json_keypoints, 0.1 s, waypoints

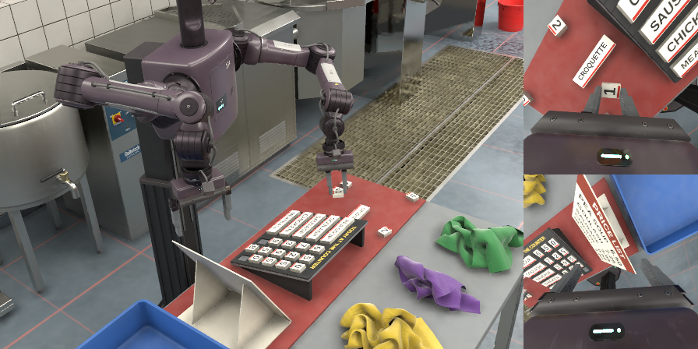R 289 -502 318, 0 0 -100, -68 -73 0, 110. L 470 51 85, 14 -18 -97, -96 -27 -9, 33. Base. Camera 852 -1497 1145, -32 78 -53, 94 35 -6
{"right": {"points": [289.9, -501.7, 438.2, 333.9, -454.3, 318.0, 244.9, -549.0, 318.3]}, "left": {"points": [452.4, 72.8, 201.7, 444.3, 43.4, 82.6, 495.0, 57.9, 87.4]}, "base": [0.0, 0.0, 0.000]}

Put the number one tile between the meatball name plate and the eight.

{"right": {"points": [289.7, -501.3, 438.4, 334.0, -454.0, 318.3, 245.3, -549.0, 318.5]}, "left": {"points": [431.1, 50.5, 198.9, 427.7, 21.7, 80.5, 470.4, 31.1, 85.1]}, "base": [0.0, -0.2, 0.000]}
